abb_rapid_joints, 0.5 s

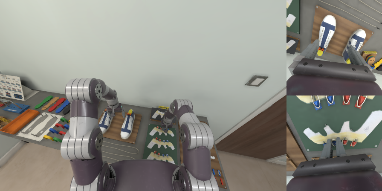R joints 1 51 38 72 0 19 4, 463 -193 26, -1 0 -100, 7 100 0, 17. L joints 4 30 8 105 0 37 -4, 455 214 251, 0 0 -100, 0 100 0, 94. Torso joints 812. Base. Camera 26 2 884, 72 2 -69, 2 -100 0
T_ROB_R: MoveAbsJ [0.5,50.8,38.4,71.9,-0.1,19.3,3.6], vmax, fine, tool0;
T_ROB_R: g_MoveTo 16.8;
T_ROB_L: MoveAbsJ [3.7,29.5,8.0,105.4,0.0,37.1,-3.8], vmax, fine, tool0;
T_ROB_L: g_MoveTo 94.0;
Set_torso [811.8];
Set_base [0.0,0.0,0.0];

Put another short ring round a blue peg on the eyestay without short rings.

T_ROB_R: MoveAbsJ [0.7,52.3,38.3,70.9,0.5,18.9,3.0], vmax, fine, tool0;
T_ROB_R: g_MoveTo 14.8;
T_ROB_L: MoveAbsJ [3.7,29.6,8.0,105.3,0.0,37.1,-3.8], vmax, fine, tool0;
Set_base [0.1,0.1,0.0];
